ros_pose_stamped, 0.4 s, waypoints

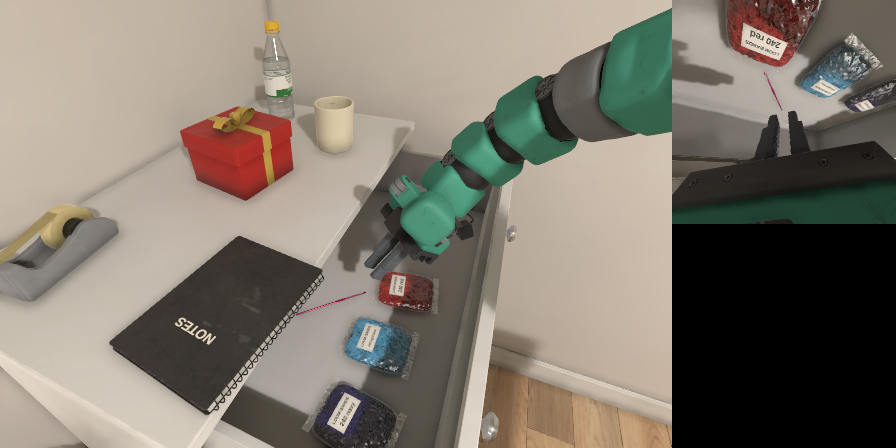R 631 -318 100, 49 34 -80, -70 70 -13, 14. Camera 504 104 536, 33 -71 -62, -91 -41 -2
pose: {position: {x: 0.6307, y: -0.3185, z: 0.1000}, orientation: {x: -0.381, y: 0.870, z: 0.059, w: 0.307}}
gripper: {position: 0.0140}

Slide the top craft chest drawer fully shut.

pose: {position: {x: 0.5704, y: -0.3219, z: 0.1944}, orientation: {x: -0.383, y: 0.868, z: 0.056, w: 0.309}}
gripper: {position: 0.0080}
